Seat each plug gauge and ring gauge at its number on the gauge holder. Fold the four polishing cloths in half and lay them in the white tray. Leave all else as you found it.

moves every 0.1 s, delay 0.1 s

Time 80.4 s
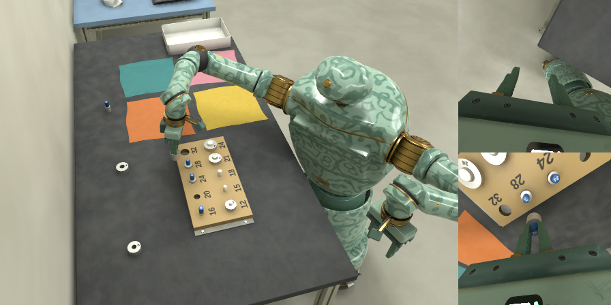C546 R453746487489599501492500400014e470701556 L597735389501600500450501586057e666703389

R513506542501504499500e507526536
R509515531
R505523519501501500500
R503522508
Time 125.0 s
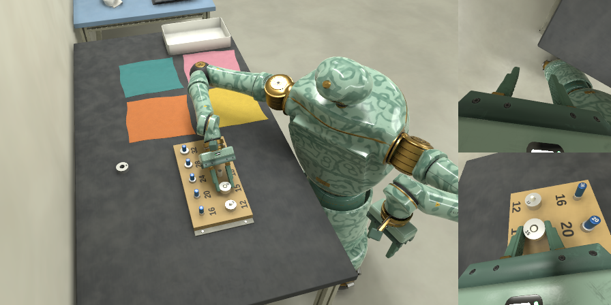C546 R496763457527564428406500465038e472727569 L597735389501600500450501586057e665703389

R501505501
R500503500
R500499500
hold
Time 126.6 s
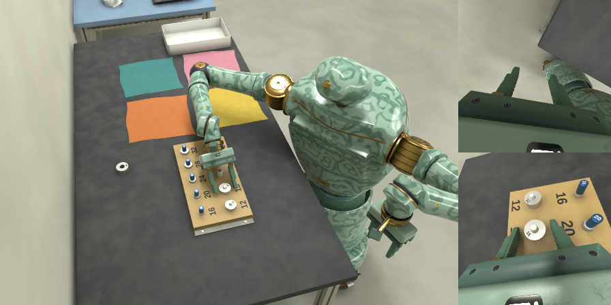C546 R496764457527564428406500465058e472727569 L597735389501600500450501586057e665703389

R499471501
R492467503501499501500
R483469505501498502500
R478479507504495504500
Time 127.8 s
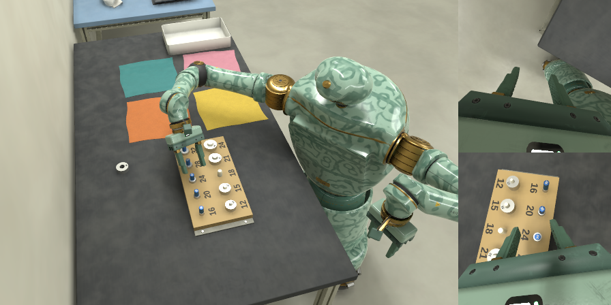C546 R469748467527582450420490440058e469722562 L597735389501600500450501586057e665703389

R460502512509489511500
R460502512508490511500e496488484
R460501513508490511500
R460500514509489510500
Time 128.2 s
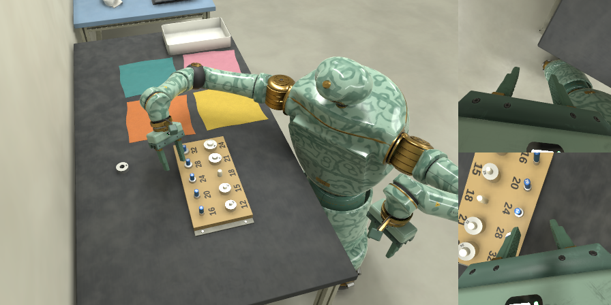C546 R452749472522591465433488427058e467719555 L597735389501600500450501586057e665703389

R460501513509489510500
R459502512509489511500
R459501513509490511500
R459501513509490511500
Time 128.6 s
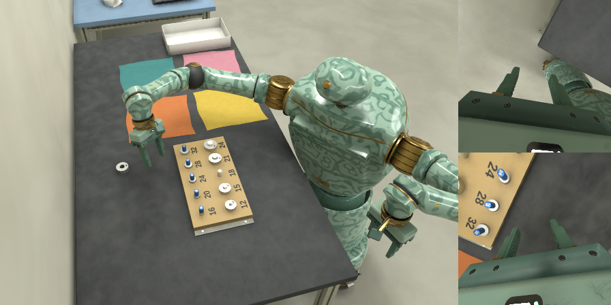C546 R435749477514597479447490416058e466714548 L597735389501600500450501586057e665703388

R458501513509489511500
R459501512509489511500
R460500512509489511500
R466503511508490510500
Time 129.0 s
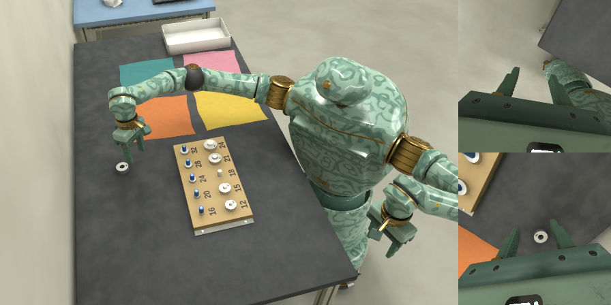C546 R419750483503600492462494408058e466709538 L597735389501600500450501586057e665703388

R471506509507491509500
R479516507505494507500
R486525504
R492525503
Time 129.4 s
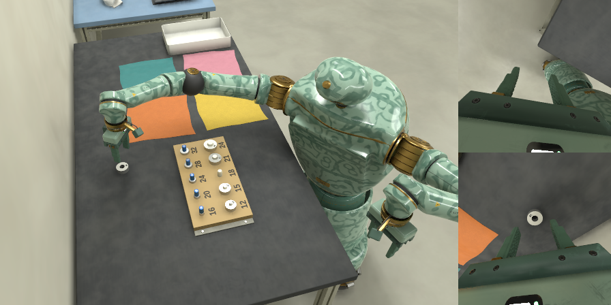C546 R407753487493600502474500403058e466709531 L597735389501600500450501586057e665703389

R497518501
R500508500
R500502500
hold
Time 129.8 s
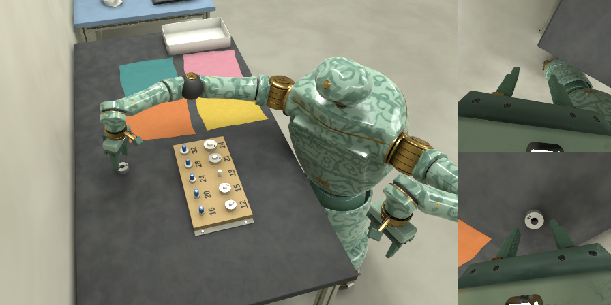C546 R405761487492600502474500403058e466713531 L597735389501600500450501586057e665703388

hold
R501501501
R500503501
R499506501
R499510501
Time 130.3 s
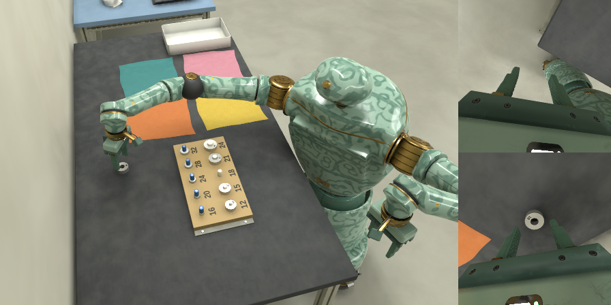C546 R405762487491600502474500403058e466713532 L597735389501600500450501586057e665703388

R499513501
R500514501
R500514501
R500511501
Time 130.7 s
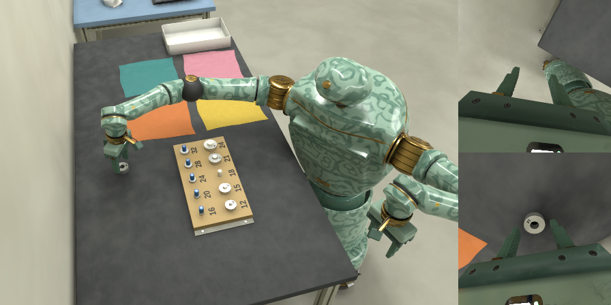C546 R404767487492600502474500403058e465716532 L597735389501600500450501586057e665703388

R500508500
R501505500
hold
hold
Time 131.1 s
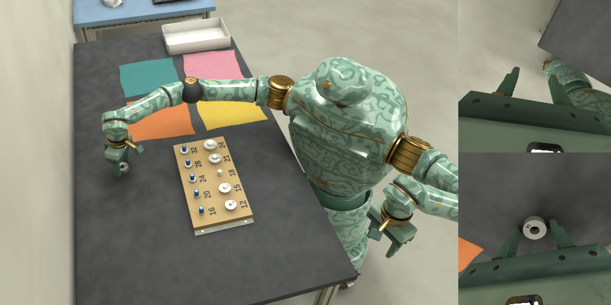C546 R404771487491600502474500403058e465718532 L597735389501600500450501586057e665703388

hold
R500499501500500500460
R500499501500500500460
R500499500500500500460
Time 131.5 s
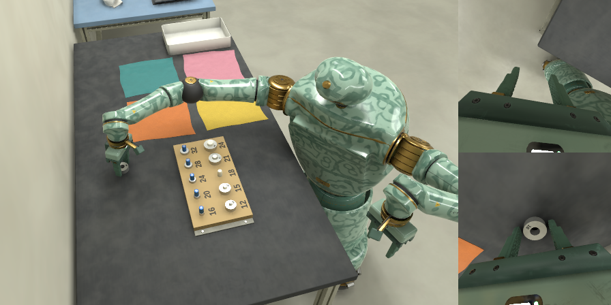C546 R404771487491600502474500403041e465718532 L597735389501600500450501586057e665703388

hold
hold
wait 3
R501494501
R501488501
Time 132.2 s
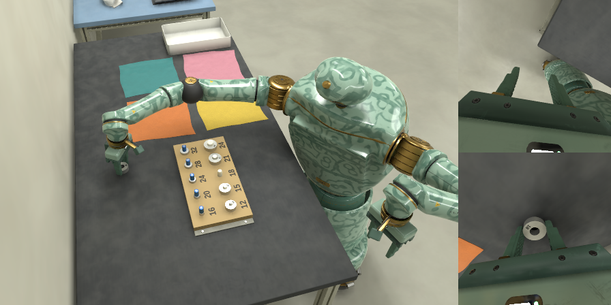C546 R404771487491600502474500403041e465718532 L597735389501600500450501586057e665703388

R501477501
R501468500
R506461500
R513460499
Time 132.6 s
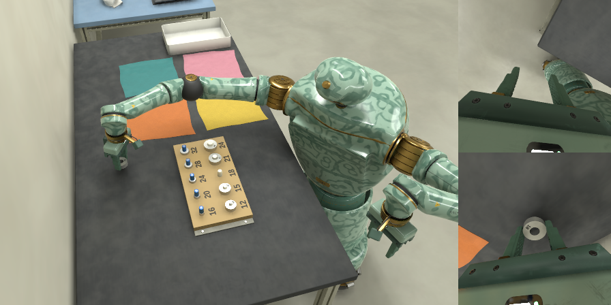C546 R404763488491600502474500403041e465714532 L597735389501600500450501586057e665703388

R526471498500501500500
R539487496500503500500
R546497495500503499500
R548499494500503499500
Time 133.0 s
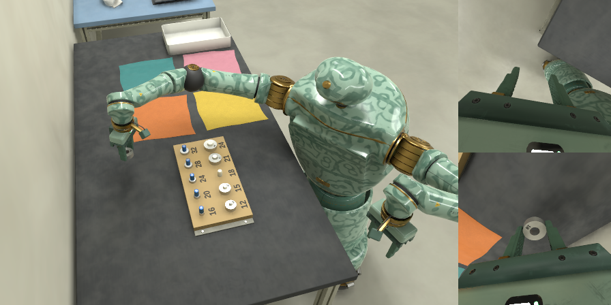C546 R414752486491600502473500404041e466709539 L597735389501600500450501586057e665703388

R548499494500503499500
R548499495500503499500
R547500495500503499500
R547500495500503499500
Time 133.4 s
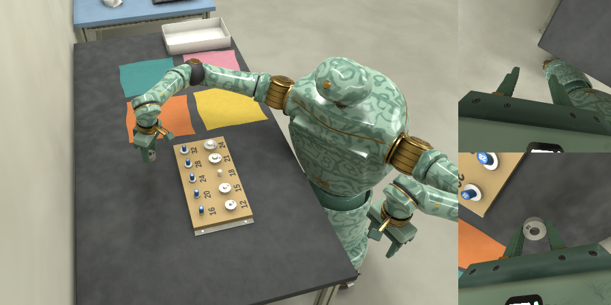C546 R434751483491600503469500405041e467710548 L597735389501600500450501586057e665703388

R548500494500503499500
R548499494500503499500
R548499494500503499500
R548500495500503499500
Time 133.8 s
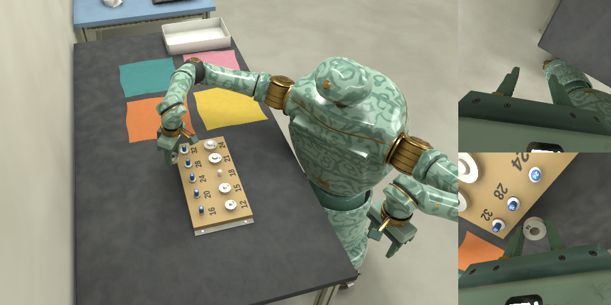C546 R453752481491600503465500406041e467710550 L597735389501600500450501586057e665703388

R548500495500503500500
R548500494500502500500
R548500494500502499500
R547501494500503499500
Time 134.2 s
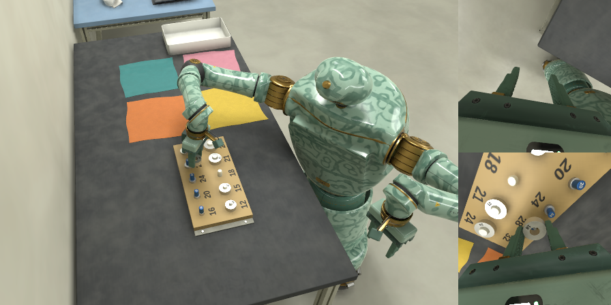C546 R473752478491600504461500408041e467710547 L597735389501600500450501586057e665703388

R540505495500503499500
R531510496
R518512498
R507511500
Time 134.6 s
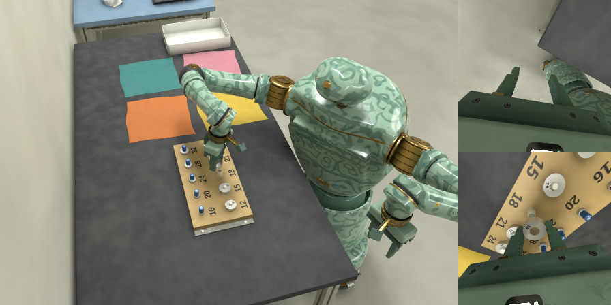C546 R489754476491600504458500409041e466711540 L597735389501600500450501586057e665703388

R502506500
R501502500
hold
hold
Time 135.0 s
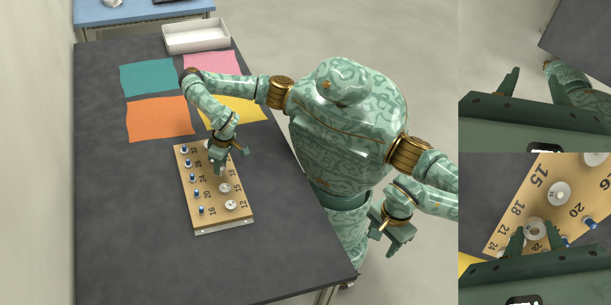C546 R491757476492600504458500409041e466713539 L597735389501600500450501586057e665703389

R500499501
R499500501
R499502501
R499503501
R500504500
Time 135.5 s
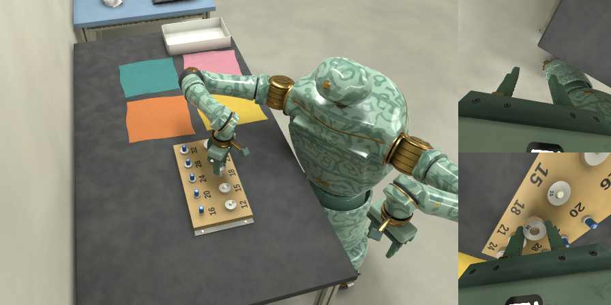C546 R490758476492600504458500409041e466713539 L597735389501600500450501586057e665703388

R500504500
R501505500
R501505501
R501505501
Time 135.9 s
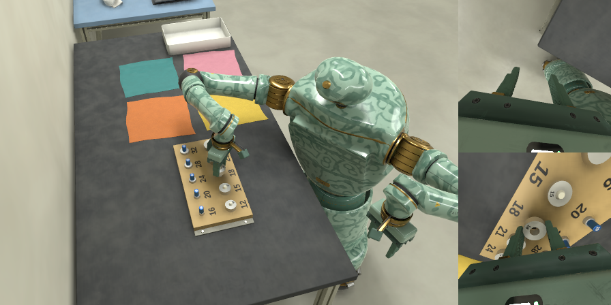C546 R490760476492600504458500409041e465714539 L597735389501600500450501586057e665703388

R500504501
R500504500
R500504500
R500505501
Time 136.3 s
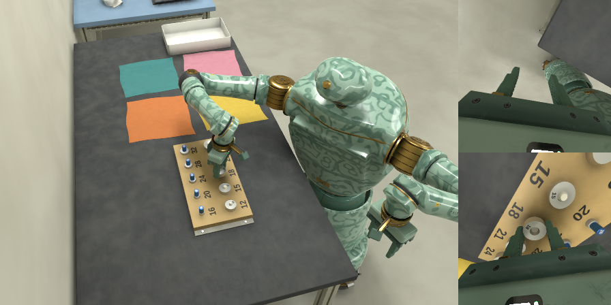C546 R490762476492600504458500409041e465716539 L597735389501600500450501586057e665703388

R500505501
R500505501
R500505500
R500504500
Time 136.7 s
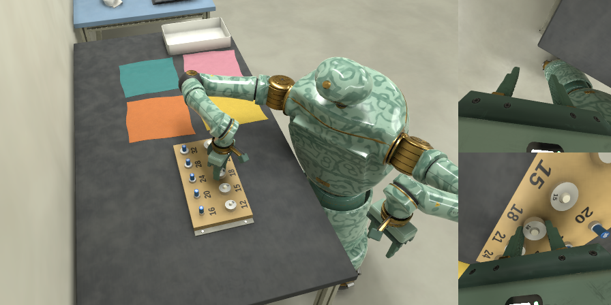C546 R490765476492600504458500409041e465717540 L597735389501600500450501586057e665703388

R500499500
hold
hold
hold
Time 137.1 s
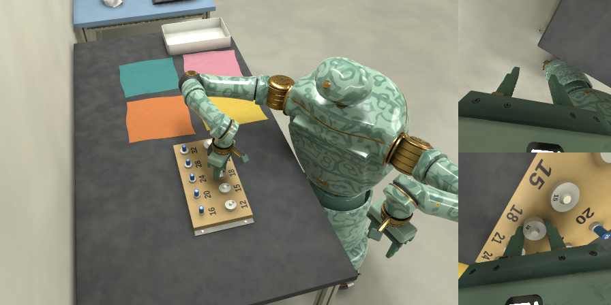C546 R490765476492600504458500409041e465717539 L597736389501600500450501586057e665703388

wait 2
R500499501500500500519 L500500501500500500503
L499500502500502500500
L496500504500504500500
R500497500 L492501509500507500500
